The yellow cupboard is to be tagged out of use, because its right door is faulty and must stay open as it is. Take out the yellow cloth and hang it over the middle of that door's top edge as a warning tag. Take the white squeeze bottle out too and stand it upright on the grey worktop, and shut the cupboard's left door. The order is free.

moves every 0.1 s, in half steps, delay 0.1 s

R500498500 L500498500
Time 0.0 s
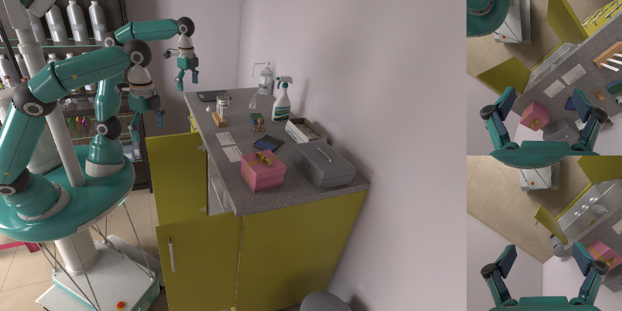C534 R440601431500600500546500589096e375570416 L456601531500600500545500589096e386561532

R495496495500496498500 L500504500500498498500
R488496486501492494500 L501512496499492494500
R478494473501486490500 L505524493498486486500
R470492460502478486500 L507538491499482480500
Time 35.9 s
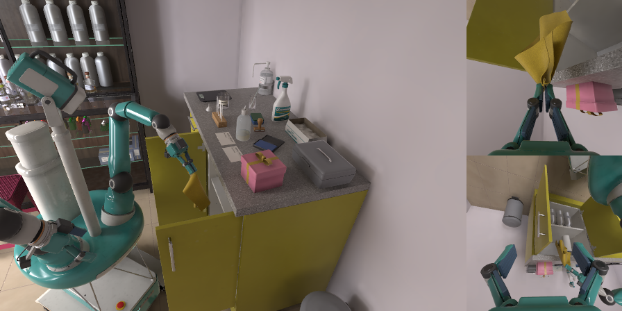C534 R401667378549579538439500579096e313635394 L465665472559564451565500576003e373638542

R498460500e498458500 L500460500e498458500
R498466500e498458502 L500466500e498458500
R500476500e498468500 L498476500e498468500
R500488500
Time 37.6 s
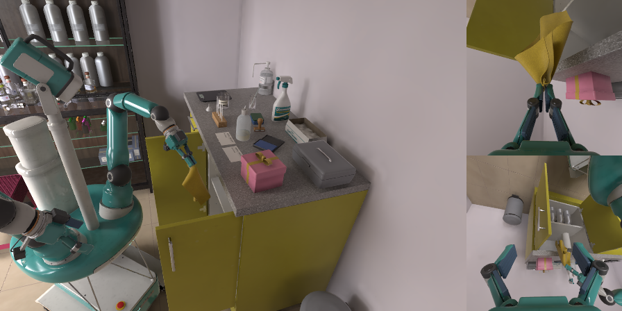C534 R401658378549579538439500579096e313625394 L465656471558564449566500575003e373627541

L513452452495514495500
L517436435493520495500
L519428426493524493500
L521428422491524493500
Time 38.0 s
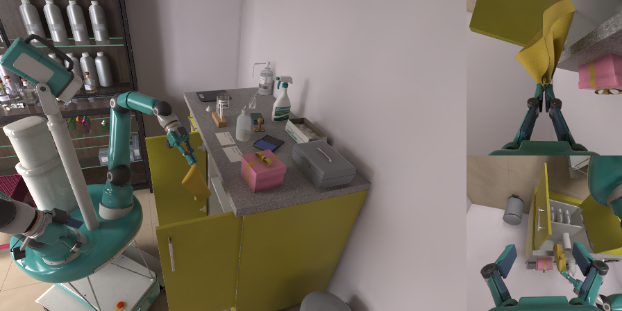C534 R401658378549579538439500579096e313625394 L469644459553559440575500566003e382625536

L522438418491524493500
L524452414493524495500
L527470411495520497500
L527484409498518498500
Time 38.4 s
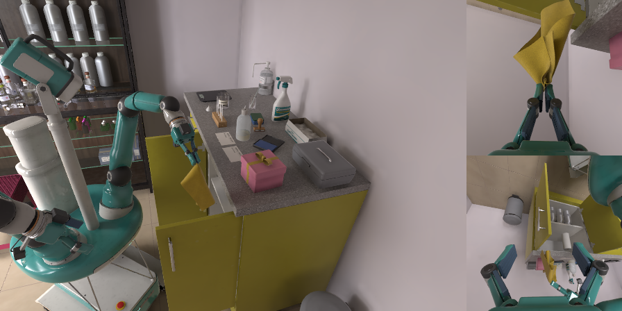C534 R401658378549579538439500579096e313625394 L474634440544555429585500553003e395624524

L525494411498518498500
L526500415498516498500
L525512421498516498500
L520524430498514500500
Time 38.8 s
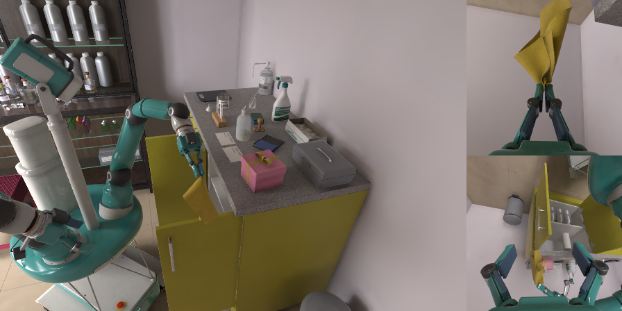C534 R401658378549579538439500579096e313625394 L479635422535555424591500542003e407627510

L512540460500508500500
L502552490500504498500
L496558511
L493558519
